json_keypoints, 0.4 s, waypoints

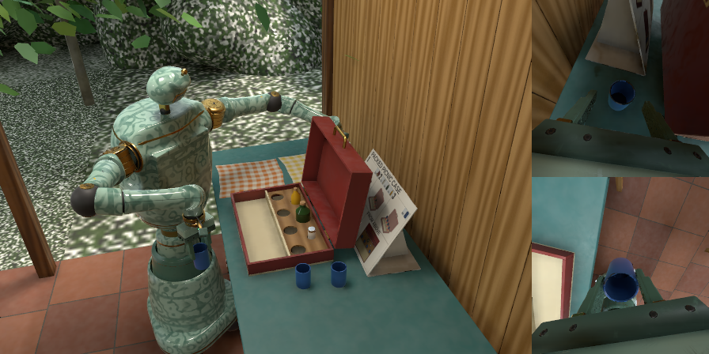R 450 -263 177, 1 0 -100, -25 -97 0, 51. L 531 532 97, 52 -48 -71, -68 -74 0, 79. Base. Camera 1369 -1046 1155, -54 67 -52, 80 60 -6
{"right": {"points": [449.3, -263.8, 297.3, 459.0, -229.1, 177.4, 441.4, -297.8, 177.1]}, "left": {"points": [468.4, 589.7, 181.9, 497.5, 496.0, 97.1, 564.2, 568.5, 97.0]}, "base": [0.0, 0.0, 0.000]}

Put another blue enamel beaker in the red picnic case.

{"right": {"points": [449.4, -263.8, 297.5, 457.8, -233.8, 177.6, 442.7, -293.0, 177.3]}, "left": {"points": [504.5, 552.6, 143.5, 533.4, 458.8, 58.7, 600.2, 531.3, 58.6]}, "base": [0.0, 0.1, 0.000]}
